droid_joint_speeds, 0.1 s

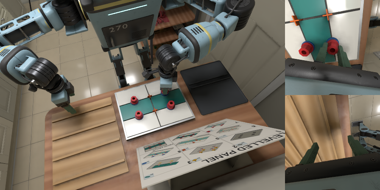R joints 116 74 -88 125 91 -91 -40, 400 -346 106, 1 1 -100, -100 0 -1, 81. L joints 119 25 -100 107 90 -81 150, 447 69 59, 1 0 -100, -92 39 -1, 28. Torso joints 419. Base. Camera 811 -108 701, -50 9 -86, 30 95 -7

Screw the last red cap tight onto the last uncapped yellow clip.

[0.00, 0.00, 0.00, 0.00, 0.00, 0.00, 0.00, 0.26, -0.04, 0.01, 0.05, 0.00, -0.02, -0.03, -1.41, 1.00, 0.000, 0.000, 0.000, 0.00]
